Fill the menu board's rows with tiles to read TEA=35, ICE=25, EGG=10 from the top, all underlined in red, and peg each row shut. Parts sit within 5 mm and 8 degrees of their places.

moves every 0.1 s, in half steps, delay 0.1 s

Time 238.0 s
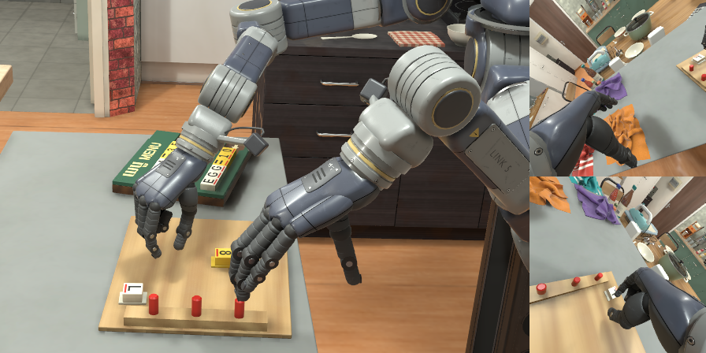C525 R475660527500600500426500433012t515527624i515566625m506544574r490540566l479539559e506604627 L517620446500600500599500514096t515512623i521394624m504394625r487393622l472396602e594619474

R487512425497484502500e538502415
R491512453497490502500
R493510478498494501500
R495510496
R499506503
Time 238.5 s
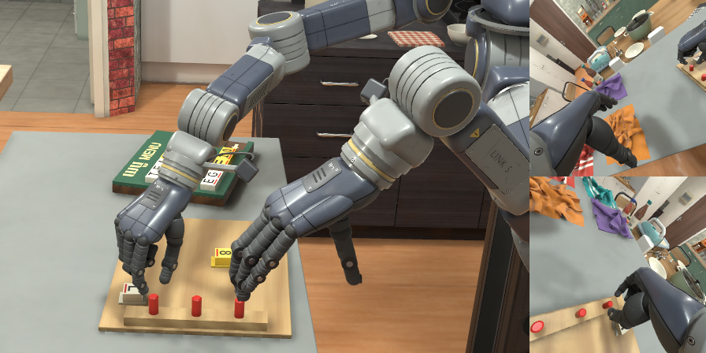C525 R472664511500600499434499425012t515527624i515566625m506544574r490540566l479539559e514604607 L517620446500600500599500514096t515512623i521394624m504394625r487393622l472396602e594619474

hold
hold
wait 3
R503498505
hold
hold
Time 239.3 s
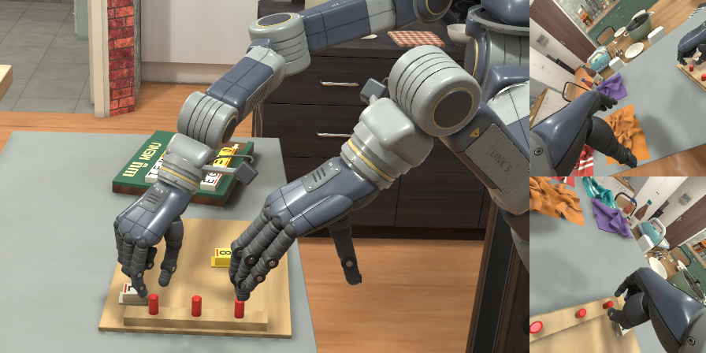C525 R472664512499600498434498425012t515527624i515566625m506544574r490540566l479539559e514605607 L517620446500600500599500514096t515512623i521394624m504394625r487393622l472396602e594619474

R502498503
hold
R502500503
R502510503
R502520503501500502500
R502522503
R502518503t500505500i500496500
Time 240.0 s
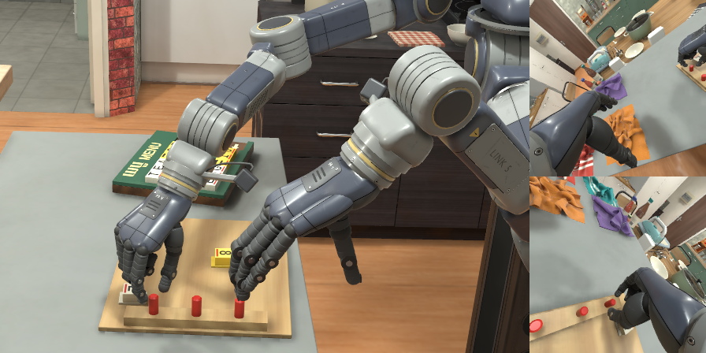C525 R472668512499600499434499425012t515527624i515566625m506544574r490540566l479539559e515606607 L517620446500600500599500514096t515512623i521394624m504394625r487393622l472396602e594619474

R504510502t500506500i500495500
R502504503
Rt500505500i501495500
R502500503t500504500i501495500
Rt500504500i501495500
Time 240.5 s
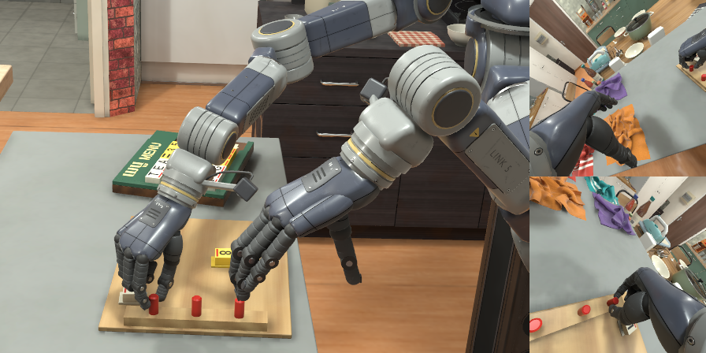C525 R472670512499600499434498425003t515534625i516561626m506544574r490540566l479539559e516607606 L517620446500600500599500514096t515512623i521394624m504394625r487393622l472396602e594619474

Rt500503499i500497499
R504494502t501507497i501493497m500500498r500500498l500500499
R502478503t501511496i501489496m500500497r500500497l501500497
R502458506m500500497r500500497
R503442515498502501500t501511497m500500497r500500497l501501497
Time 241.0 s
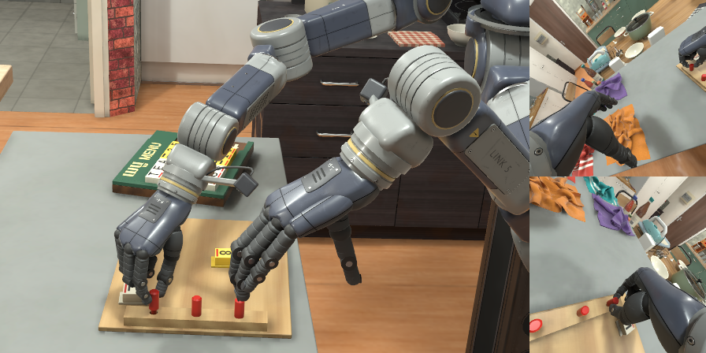C525 R472667512499600499434498425001t515535624i516559625m506544572r490540564l479539558e515607607 L516620446500600500599500514096t515512623i521394624m504394625r487393622l472396602e594619474

R503436529498506501500m500500497r500500497l501501497e473470535
R501452557500510500500m500500497r500500497e467476555
R501474581502516499500m500500497r500500497l500500498e467490574
R499486601502520499500e469496592
R500488613500522500500m500500497r500501497l500500498e474500599
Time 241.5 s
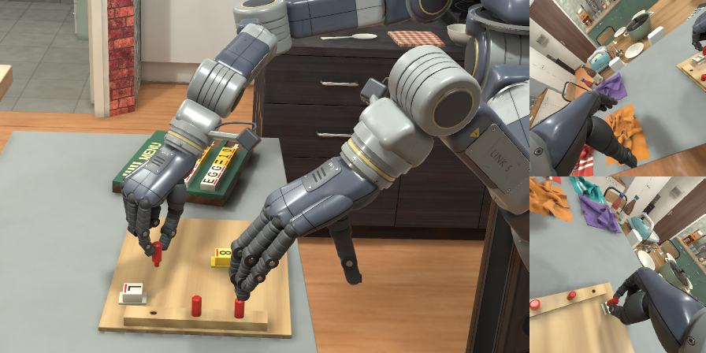C525 R472656526498600499427498432001t515535624i516559625m507544568r490540559l479540554e507601621 L517620446500600500599500514096t515512623i521394624m504394625r487393622l472396602e594619474

R500488617500522500500e482502600
R503490618501522497500m500500497l500501498e491502599
R500492617501522497500e499502597
R500494617502522499500m500501498r499501499e505502592
R500496617502524499500e513504592
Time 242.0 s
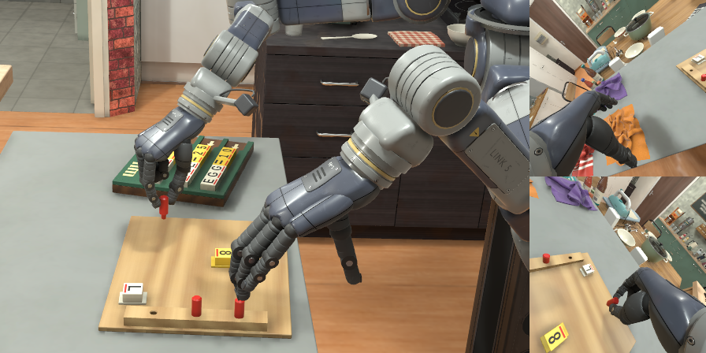C525 R471653558498600499414498449001t515535624i516559625m507544564r491541557l479541551e503601649 L517620446500600500599500514096t515512623i521394624m504394625r487393622l472396602e594619474

R500496617502524499500e519502591
R500498617502522499500e525500589
R500498617500522500500e533504586
R499500615500524500500e539504585
R499502615502524499500e544502581
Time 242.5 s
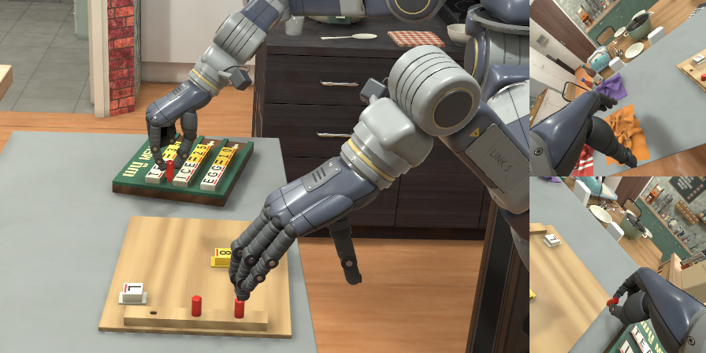C525 R471652590498600499405497469001t515535624i516559625m507545563r490542556l478541551e509602675 L517620446500600500599500514096t515512623i521394624m504394625r487393622l472396602e594619474

R499502615502522499500e550502580
R502504616500522500500e557502575
R502504616500522500500e563504571
R499504615502522499500e566504564
R499508615502522499500e567498559
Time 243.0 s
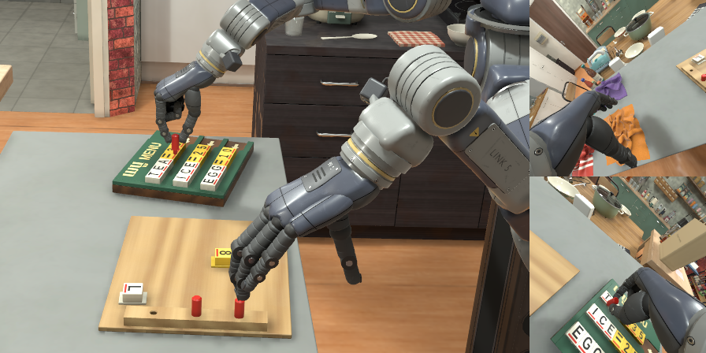C525 R470653622498600499400498491001t515535624i516559625m507545563r490542556l478541551e524603698 L517620446500600500599500514096t515512623i521394624m504394625r487393622l472396602e594619473

R501510614500522500500e570498552
R501510614500524500500e571500547
R500512613500522500500e569504536
R500518598502520499500e559506528
R501524578502516499500e545508518
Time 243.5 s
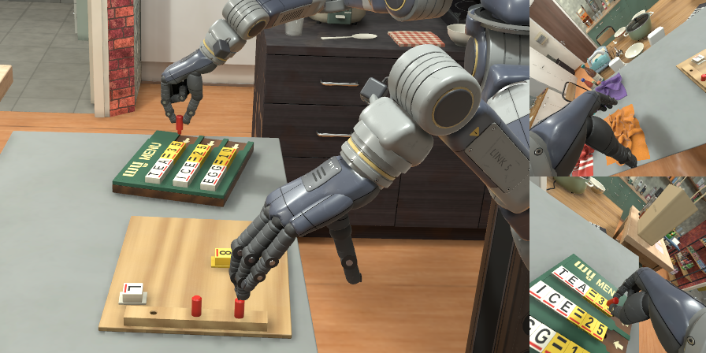C525 R469656653498600500401498512001t515535624i516559625m507545563r490542556l478541551e545604712 L517620446500600500599500514096t515512623i521394624m504394625r487393622l472396602e594619473

R501530549500510500500e530512509
R501534528e514516500
R500528512501502502500e506516498
R502520503e499512496
R502510499
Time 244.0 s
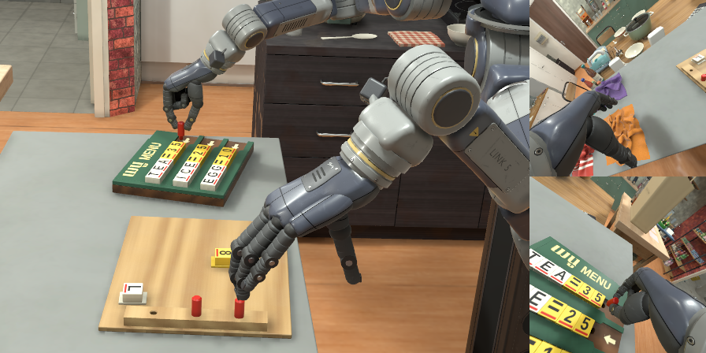C525 R469664663498600500402498519001t515535624i516559625m507545563r490542556l478541551e552607714 L516620446500600500599500514096t515512623i521394624m504394625r487393622l472396602e594619474

hold
hold
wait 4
R502500499
hold
hold
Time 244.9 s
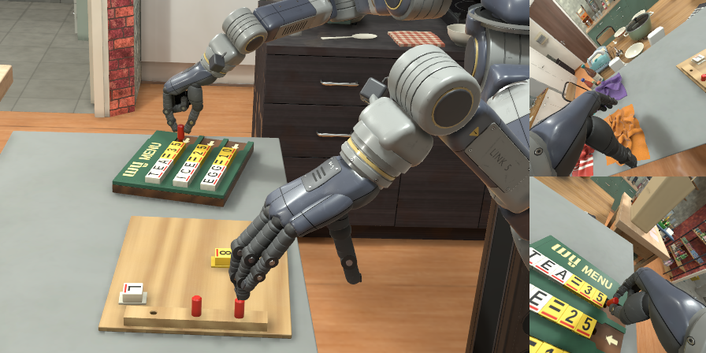C525 R469665663498600501402498519001t515535624i516559625m507545563r490542556l478541551e552608714 L517620446500600500599500514096t515512623i521394624m504394625r487393622l472396602e594619474

hold
R501504502
R501510502
R503512501499500498500
R503512501
R501510502
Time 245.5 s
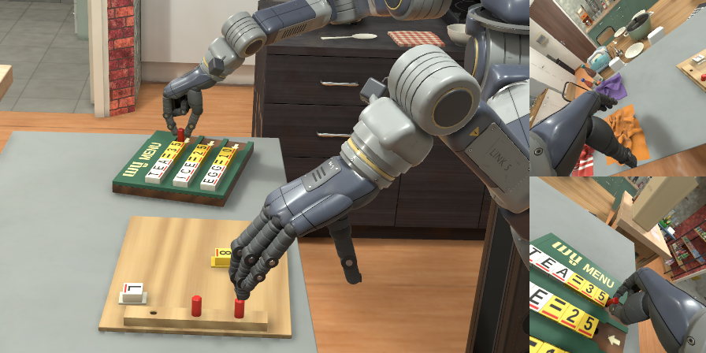C525 R469668663499600500402499519001t515535624i516559625m507545563r490542556l478541551e552609714 L517620446500600500599500514096t515512623i521394624m504394625r487393622l472396602e594619474

R501508502
R503508501
R503508501
R503510501
R501510502
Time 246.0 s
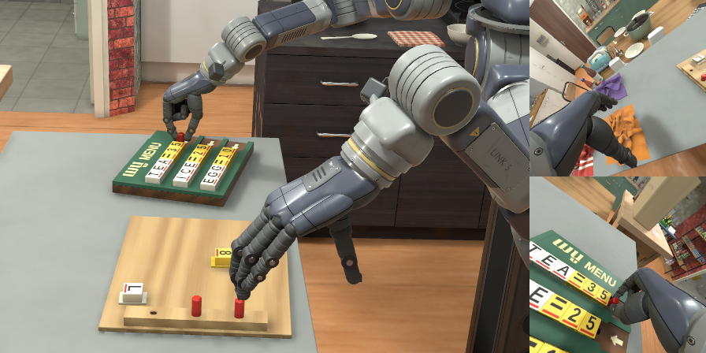C525 R469670663499600500402499519001t515535624i516559625m507545563r490542556l478541551e553611713 L517620446500600500599500514096t515512623i521394624m504394625r487393622l472396602e594619474

hold
hold
hold
R504502502t501505498i501495498r500501500
R504498502t501500500i500499500r500500499
R501490502t500498500i500501500r500499500
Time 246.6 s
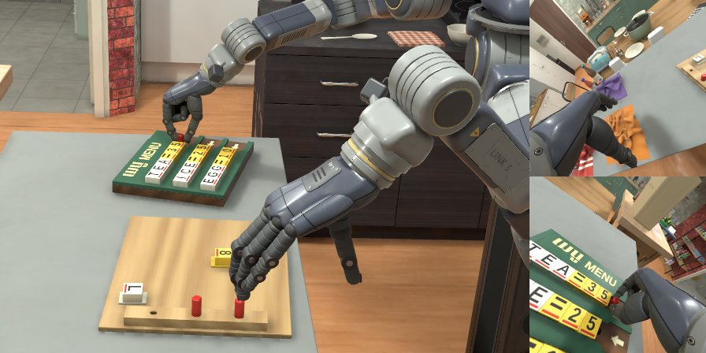C525 R469670663498600500402498519001t515535624i516559625m507545563r490542556l478541551e553611713 L517620446500600500599500514096t515512623i521394624m504394625r487393622l472396602e594619474

R503480501t500497500i500503500r500499500
R506474501t500497500i500504500
R508476502t500496500i499505500m500500502r500500502l500499502e499482506
R507484500t500496500i499503500m500499506r500499504l500499505
Rm500499504r500499507
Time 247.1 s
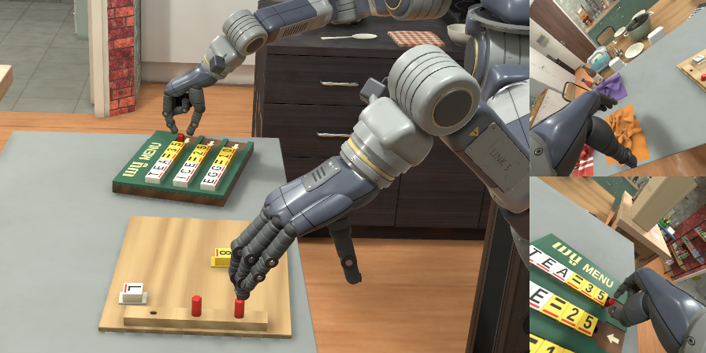C525 R470666663499600500402499519008t515531624i515564626m507545564r490541557l478541551e553608714 L517620446500600500599500514096t515512623i521394624m504394625r487393622l472396602e594619474

R501500502m500497505
Rt500505500i500495500m499499507r500500506l501499505
Ri501495500l501499504
R503498501i501494500
Rt500504500i501494500m500501501
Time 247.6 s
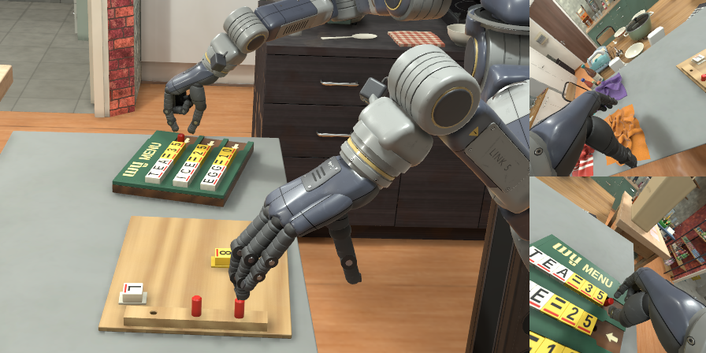C525 R470665663499600500402499519005t515532624i515562626m506543573r490540566l479539559e553608714 L516620446500600500599500514096t515512623i521394624m504394625r487393622l472396602e594619473

R501498502t500504500i500494500
Rt500504500i500494500
Rt500504500i501494500
Rt500504500i501495499
Rt500504500
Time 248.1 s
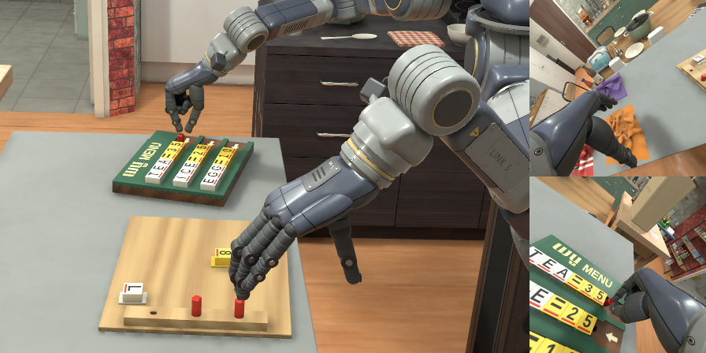C525 R470665663499600500402499519000t515538624i516554626m506544574r490540566l479539560e553608714 L517620446500600500599500514096t515512623i521394624m504394625r487393622l472396602e594619473

R503502501t500505500
R503506501t500503499i500496499r500500499l500500499
R501512502t501504498i501494498m500500497r500500497l500501498
R501516502i501493498l500500497
R506524501m500500497r500500497l501500497
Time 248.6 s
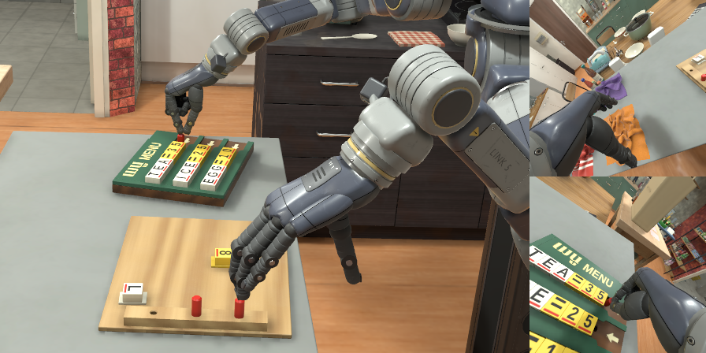C525 R470666663498600500402498519000t515540625i517551625m506544574r490540565l479539559e553608714 L517620446500600500599500514096t515512623i521394624m504394625r487393622l472396602e594619473

R506528501t500505499m500500497r500500497l500501498
R507528503m500500497r500501498
Rt500505498i500497499r500501498l500501499
Ri501497499
hold
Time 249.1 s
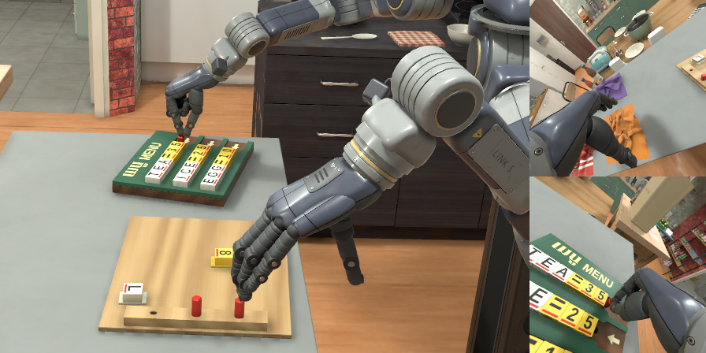C525 R470667663496600500402496519000t515539625i517549625m506544569r490541561l478540556e554610714 L517620446500600500599500514096t515512623i521394624m504394625r487393622l472396602e594619474

Ri501498499
R509530499
R508534497
R508536497t500504499
R509538499i500499500
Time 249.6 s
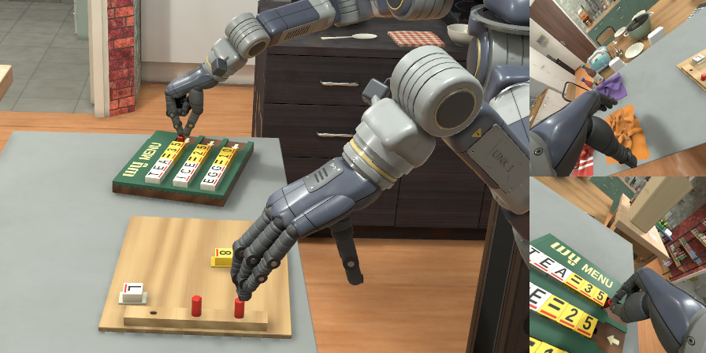C525 R469667663496600500402496519000t515538624i518549625m506544569r490541561l479540555e554610714 L517620446500600500599500514096t515512623i521394624m504394625r487393622l472396602e594619474

hold
hold
hold
hold
R508518497i501501500
R506500498t500504498e491486501
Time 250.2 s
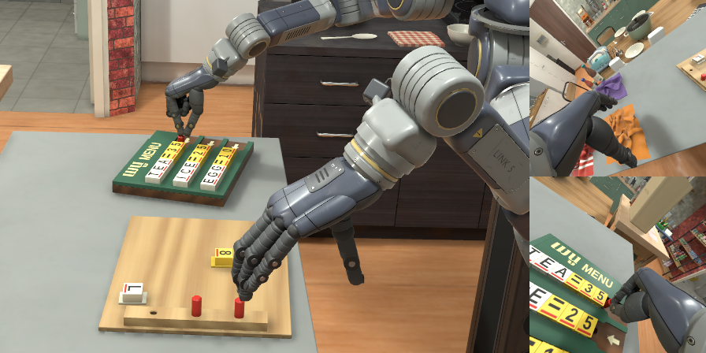C525 R469667663495600500402495519000t515537625i517548625m506544569r490541561l479540555e554610714 L517620446500600500599500514096t515512623i521394624m504394625r487393622l472396602e594619474

R503494498t500500499i500503500m500500501r500500501l500500501
R505488497t500491500i499512501m500500504r500500502l501499503
R508476487500496500500t500487501i498517501m500500505r500499505l500499504
R509468473500492500500i498514500m500500504
R508474447500484500500t500494500r500500502
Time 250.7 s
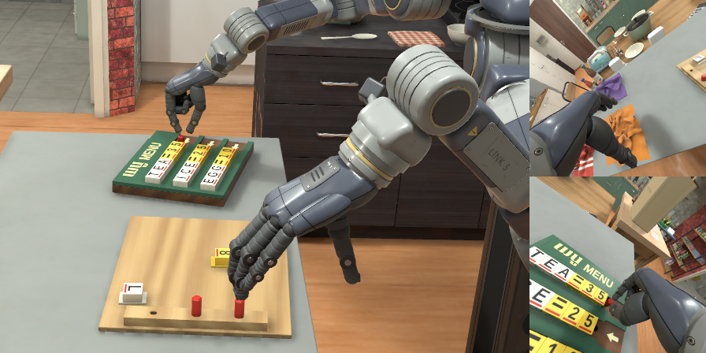C525 R470664662499600500402499518005t515532624i517561626m506543572r490540563l479539558e553608714 L516620446500600500599500514096t515512623i521394624m504394625r487393622l472396602e594619473

R507482423500476500500i499503500m500500501r500500501e457490485
R510488402500470500500i499501500e445490479
R512488391500468500500e437496470
R514488386500466500500e433498463
R515490387500466500500t500501500e433500456
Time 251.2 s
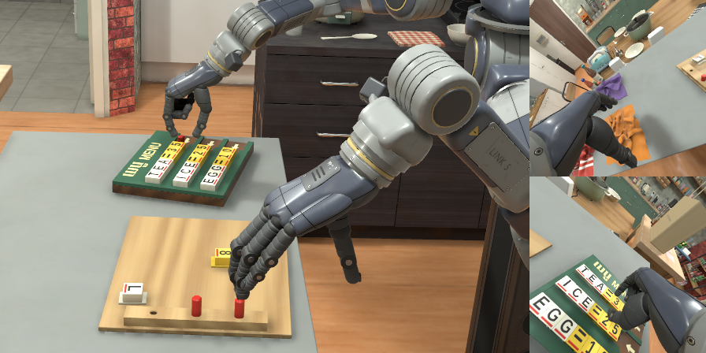C525 R473659639499600500400499495014t515526624i515568626m506544574r490540566l478539559e540605709 L516620446500600500599500514096t515512623i521394624m504394625r487393622l472396602e594619473

R513492389498466501500e435498452
R512494387498466501500
R512494387500466500500
R515496387499466498500e439498432
R515498387497466499500e444494429
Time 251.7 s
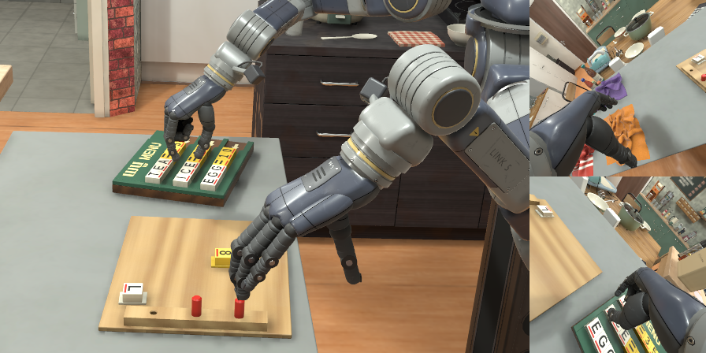C525 R476657607499600500407499462013t515527624i515568626m506544574r490540566l478539559e522605694 L517620446500600500599500514096t515512623i521394624m504394625r487393622l472396602e594619474

R513498389498466501500e449496423
R513498389498466501500e455496420
R515500387498466501500
R513502389498466501500
R513502389500466500500e472498410
